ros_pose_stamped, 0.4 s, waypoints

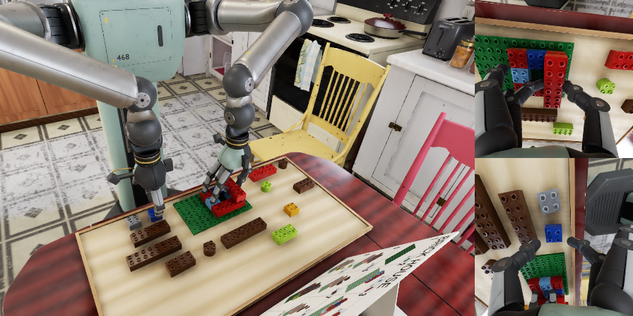R 470 -116 816, 0 0 -100, -100 6 0, 43, tips 0 -31 144, 23 100 131, 0 30 146, -23 101 131. L 513 102 824, -1 -1 -100, -2 100 -1, 25, tips 0 22 144, 23 -78 145, 0 -21 146, -23 -78 145. Base. Camera 1050 -279 1411, -65 47 -60, 55 83 7
right_pose: {position: {x: 0.4696, y: -0.1164, z: 0.8164}, orientation: {x: -0.687, y: 0.727, z: -0.001, w: 0.002}}
right_gripper: {position: 0.0430}
right_thumb: {thumb_x: 0.0000, thumb_y: -0.0311, thumb_z: 0.1443}
right_index: {index_x: 0.0230, index_y: 0.1002, index_z: 0.1313}
right_middle: {middle_x: 0.0000, middle_y: 0.0295, middle_z: 0.1463}
right_ring: {ring_x: -0.0230, ring_y: 0.1010, ring_z: 0.1307}
left_pose: {position: {x: 0.5126, y: 0.1022, z: 0.8237}, orientation: {x: 0.008, y: -1.000, z: 0.006, w: 0.007}}
left_gripper: {position: 0.0249}
left_thumb: {thumb_x: 0.0000, thumb_y: 0.0219, thumb_z: 0.1443}
left_index: {index_x: 0.0230, index_y: -0.0781, index_z: 0.1446}
left_middle: {middle_x: 0.0000, middle_y: -0.0207, middle_z: 0.1458}
left_ring: {ring_x: -0.0230, ring_y: -0.0775, ring_z: 0.1454}
base: {forward: 0.0000, left: 0.0000, turn_left: 0.000}

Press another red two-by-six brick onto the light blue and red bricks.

right_pose: {position: {x: 0.4698, y: -0.1160, z: 0.8174}, orientation: {x: -0.687, y: 0.727, z: -0.001, w: 0.002}}
right_gripper: {position: 0.0425}
right_thumb: {thumb_x: 0.0000, thumb_y: -0.0309, thumb_z: 0.1444}
right_index: {index_x: 0.0230, index_y: 0.1027, index_z: 0.1289}
right_middle: {middle_x: 0.0000, middle_y: 0.0300, middle_z: 0.1462}
right_ring: {ring_x: -0.0230, ring_y: 0.1028, ring_z: 0.1289}
left_pose: {position: {x: 0.5122, y: 0.1013, z: 0.8156}, orientation: {x: 0.009, y: -1.000, z: 0.006, w: 0.007}}
left_gripper: {position: 0.0107}
left_thumb: {thumb_x: 0.0000, thumb_y: -0.0019, thumb_z: 0.1340}
left_index: {index_x: 0.0230, index_y: -0.0782, index_z: 0.1445}
left_middle: {middle_x: 0.0000, middle_y: 0.0145, middle_z: 0.1282}
left_ring: {ring_x: -0.0230, ring_y: -0.0774, ring_z: 0.1455}
base: {forward: 0.0000, left: 0.0001, turn_left: 0.000}
